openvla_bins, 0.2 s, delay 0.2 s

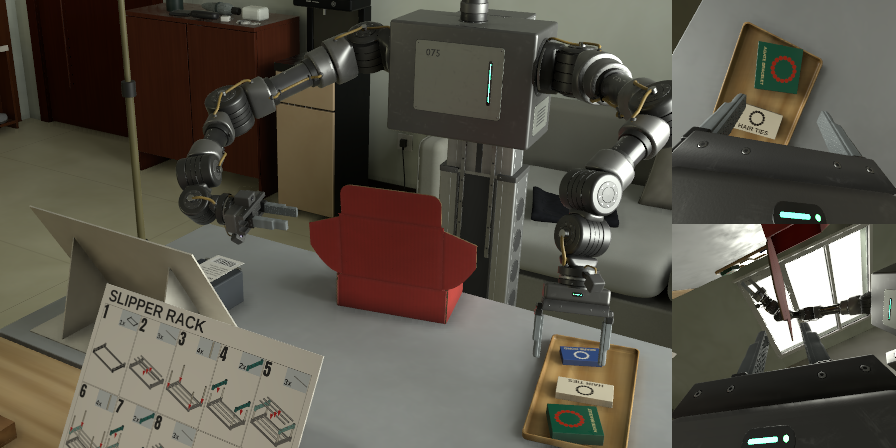R -104 -12 1894, 94 14 -31, 34 -50 80, 45. L 407 227 1563, -11 99 2, -98 -11 16, 100. Base. Camera 1684, 1 -92 -39

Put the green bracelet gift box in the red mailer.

128 128 128 128 128 128 105 128 135 117 124 125 126 232 128 128 128
